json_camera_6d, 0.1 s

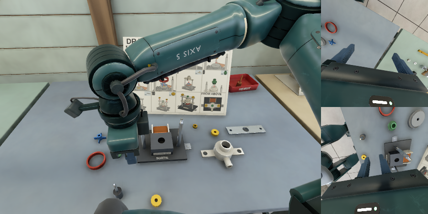R -67 104 362, 1 73 68, -15 -67 72, 28. L -436 67 302, 0 75 67, -96 18 -20, 110. Base. Head -16 42. Camera 1265, 0 -75 -67
{"right": {"position": [-0.067, 0.104, 0.362], "rotation": [-0.989, 0.106, -0.099, -0.145, -0.675, 0.724], "gripper": 0.028}, "left": {"position": [-0.436, 0.067, 0.302], "rotation": [0.271, 0.642, -0.717, -0.962, 0.181, -0.202], "gripper": 0.110}, "base": [0.000, 0.000, 0.000], "head": [-0.274, 0.729]}

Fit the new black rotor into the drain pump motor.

{"right": {"position": [-0.099, 0.141, 0.353], "rotation": [-0.997, 0.045, -0.061, -0.076, -0.662, 0.746], "gripper": 0.028}, "left": {"position": [-0.436, 0.067, 0.302], "rotation": [0.271, 0.641, -0.718, -0.962, 0.181, -0.202], "gripper": 0.110}, "base": [0.000, 0.000, 0.000], "head": [-0.274, 0.729]}
